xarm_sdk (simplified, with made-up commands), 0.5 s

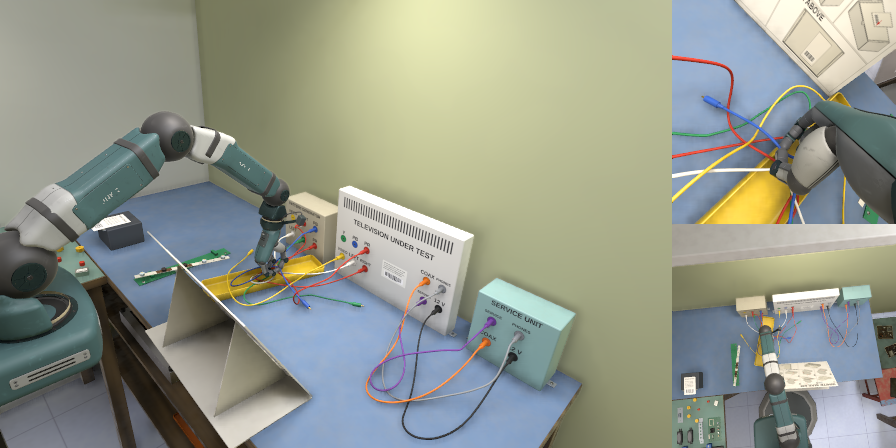R 643 69 57, 47 -3 -88, -88 0 -47, 0, tips 19 38 106, 19 51 108, 7 45 63. Base. Camera 16 -795 720, 63 65 -43, 73 -68 5
arm.set_servo_cartesian([643.4, 69.0, 56.8, -152.1, -1.6, -91.1])
arm.set_gripper_position(0)
arm.move_thumb(18.5, 38.1, 106.1)
arm.move_index(19.2, 51.5, 107.6)
arm.move_middle(6.5, 44.9, 62.8)
base.move(0.0, 0.0, 0.0)

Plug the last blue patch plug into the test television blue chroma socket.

arm.set_servo_cartesian([641.0, 71.5, 51.9, -152.8, -1.6, -90.8])
arm.move_thumb(18.3, 43.5, 103.3)
arm.move_index(20.3, 45.8, 104.1)
arm.move_middle(6.5, 44.6, 63.4)
